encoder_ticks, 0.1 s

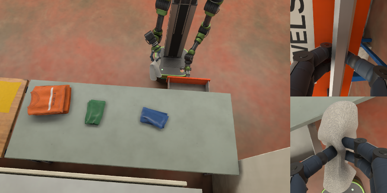R joints 19 9 138 53 -106 109, 520 -257 1001, 54 -1 -84, -23 -96 -14, 5, tips 0 -10 142, 12 12 146, -12 12 146. L joints -27 -17 92 -27 -41 43, 509 113 675, 98 1 -18, -18 0 -98, 0, tips 0 9 142, 12 2 143, -12 1 143. Torso joints 538. Base. Camera 1602 -307 2599, -40 -1 -91, -6 100 2
2265,2149,3613,2646,846,3289,5,0,-10,142,12,12,146,-12,12,146,1742,1853,3094,1741,1577,2533,0,0,9,142,12,2,143,-12,1,143,538,0,0,2048

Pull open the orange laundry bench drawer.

2266,2148,3614,2647,847,3290,0,0,8,133,12,-6,138,-12,-6,138,1725,1838,3110,1728,1570,2555,0,0,-10,132,12,12,137,-12,11,138,538,0,0,2048
